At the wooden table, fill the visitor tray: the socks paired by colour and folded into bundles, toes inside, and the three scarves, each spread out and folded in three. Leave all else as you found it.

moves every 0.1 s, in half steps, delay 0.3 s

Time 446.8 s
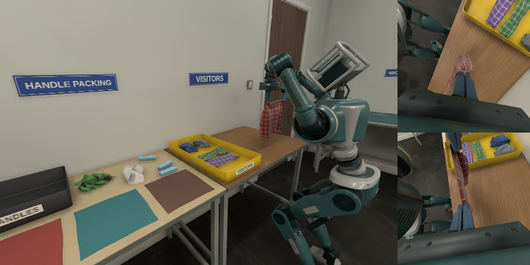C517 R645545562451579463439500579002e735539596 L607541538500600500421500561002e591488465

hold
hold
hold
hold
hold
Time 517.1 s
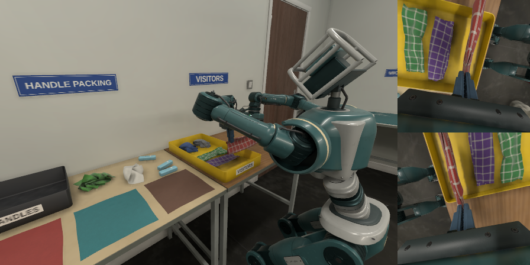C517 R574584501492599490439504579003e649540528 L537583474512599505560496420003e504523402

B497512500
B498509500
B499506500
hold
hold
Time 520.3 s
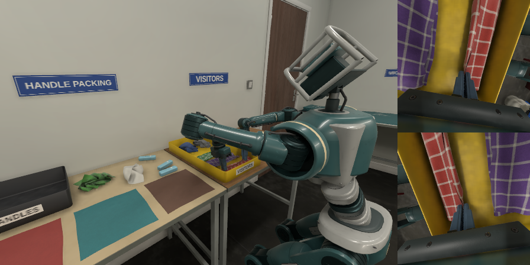C517 R564620494500598480439516578003e637559521 L528620466519598494558484420003e495540403

R499500502
hold
hold
R498500503503500502510 L498500503502500501507
R496500505505500504515 L496500505505500504515
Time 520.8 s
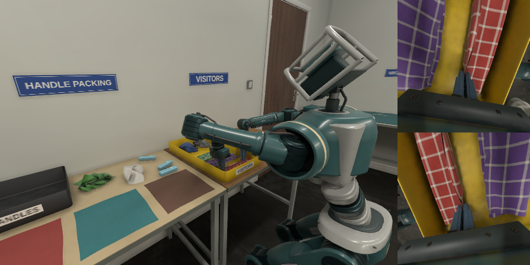C517 R564621495499598481439514578003e637559521 L527620467518598496559486420003e495541403

R495500506505502504500 L495500506506500505500
R495500506505502504508 L495500506506498505512
R495500506506500505500 L495498506506498505500
R495498506508500506506 L494498508508500503507
R495498506508502506500 L494500508508500503500
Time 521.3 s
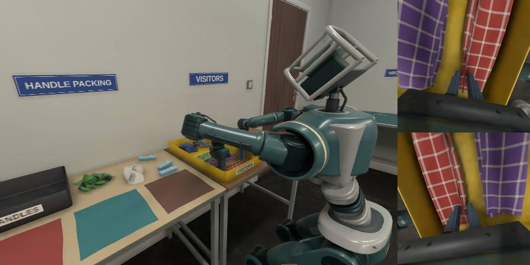C517 R562621496496599486439509579026e637559521 L526620468514599501560492420025e495540403

R494498508506502505505 L495500506506498505505
R495498506506502505500 L498498506506498505500
R495498506506500505505 L498498506508500506504
R496498505506500505500 L496498505506500505500
R496498505506502505503 L496498505506498505504
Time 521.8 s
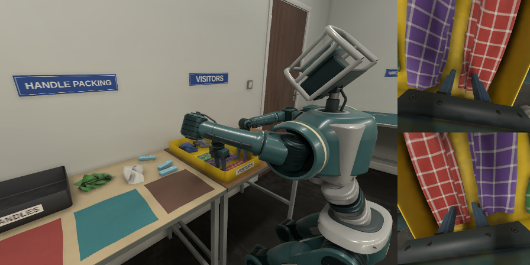C517 R561621498491599492440501580037e638558521 L525620470511599507560499420037e494539401

R498498503506502505500 L496498505506498505500e503488500
R498498503505500504500 L498498503505500504500
R499500502503500502500
Re500494500
hold
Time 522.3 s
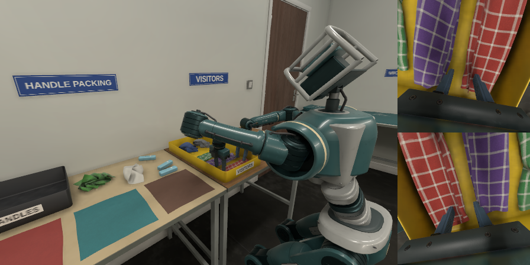C517 R560620499487599498440494580045e639557521 L524619471506599513561506421045e495537401

hold
hold
hold
R499488502 L498490503
R496476505 L496478505
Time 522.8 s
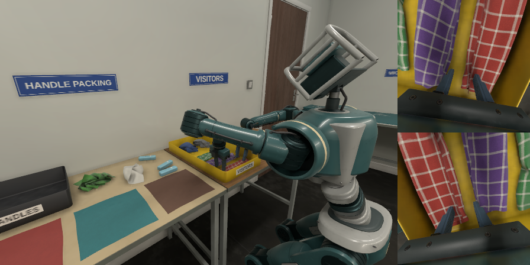C517 R560620499486599498440493580045e639556521 L524620471506599513561507421045e495537401

R495466506 L496468505
R496462505500500500503 L494464505
R498456506 L492460504
R501450508499500502503 L490452503502498501505
R505442514 L486444499503500500500
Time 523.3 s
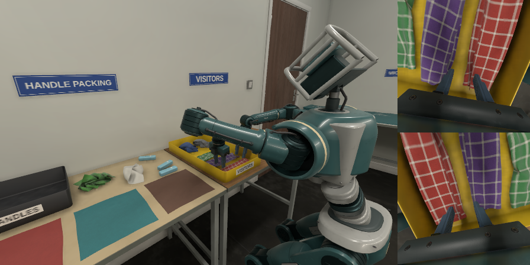C517 R559612500486599498440493580048e639553522 L523612472506599513561506421045e495534400

R507438515499500502504 L482438497502500497505
R508436516498500503500 L481436496
R513438517498500503504 L479436495501500498504
R516438519496500505500 L479438495502500497500
R517438520495500504504 L476438492502500494504
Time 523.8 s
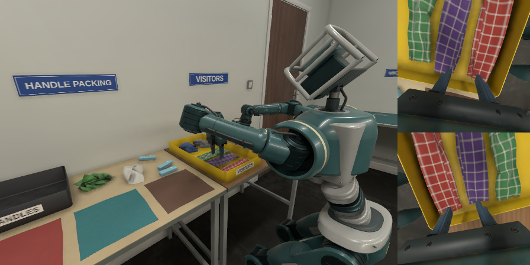C517 R561597504484599497441493580055e642547522 L519597472507599515561507421055e494530394

R521438523494500505500 L476438489503500492500e501486468
R524438525495500506503e533478499 L472440487505500494503
R527438527494500508500e538478499 L469440485506500492500
R529438529493500510504 L466438485507500490504
R533440532493500510500 L464438481507500490500
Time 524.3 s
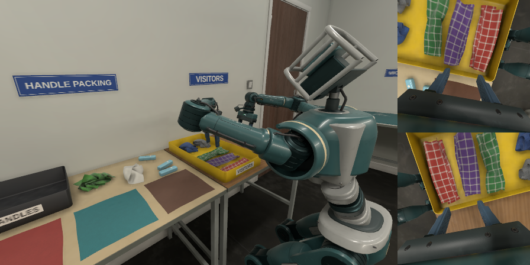C517 R566580510479598493441493580066e650541522 L512580469512598518561507421066e494526386

R535442531493500510500 L466440482507500490500
R521464518 L478464489
hold
R499502502
L500502500
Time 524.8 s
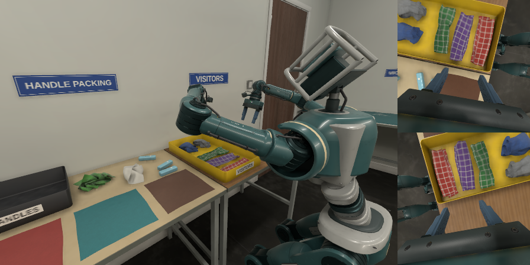C517 R574565517471595487442493581070e660538522 L504565464520595524562507422070e494526378

hold
hold
hold
hold
hold
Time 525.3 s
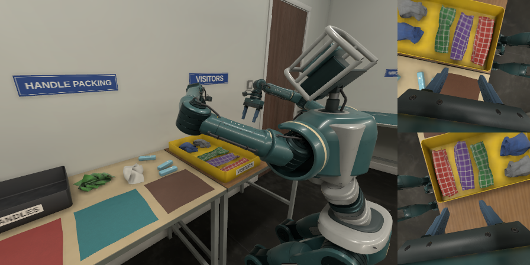C517 R574565517471595487442493581070e660538522 L504565464520595524562507422070e494526378

hold
hold
hold
hold
hold
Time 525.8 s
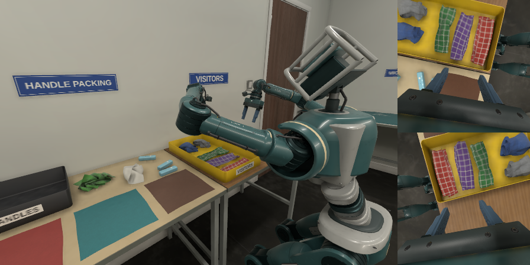C517 R574565517471595487442493581070e660538522 L504565464520595524562507422070e494526378

done
